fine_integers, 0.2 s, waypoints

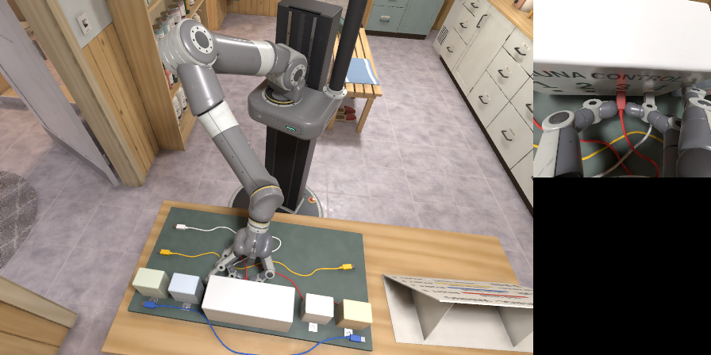R 627 191 58, 59 11 -80, 32 -94 10, 10, tips 0 -19 158, 30 104 172, 0 14 160, -30 93 177. Base. Camera 850 355 886, -56 -28 -78, -49 87 4
62654,19062,5765,-29259,-5272,-9942,974,0,-1898,15797,3034,10428,17236,0,1405,15960,-3034,9309,17658,0,0,0

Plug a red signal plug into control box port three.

62523,19026,5754,-29255,-5267,-9941,961,0,-2049,15799,3034,10497,17181,0,1412,15963,-3034,9189,17768,14,0,-2
